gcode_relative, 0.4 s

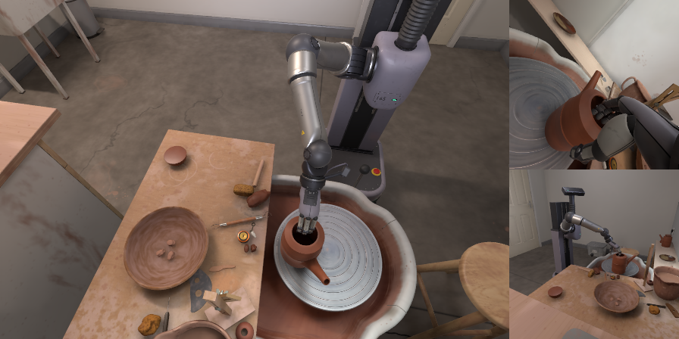R 615 -232 113, 0 0 -100, 100 0 0, 59, tips 13 3 105, 18 74 106, 3 76 105, -10 76 102. Camera 935 -310 819, -54 -13 -83, -19 98 -2

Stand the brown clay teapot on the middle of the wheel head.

G91 G1 X-0.4 Y0.5 Z-3.7 A0.0 B0.0 C0.0 S25.5
M100 (thumb) -0.1 12.4 0.1
M100 (index) 0.0 -14.7 0.0
M100 (middle) 0.0 -14.7 0.1
M100 (ring) 0.0 -15.1 0.0
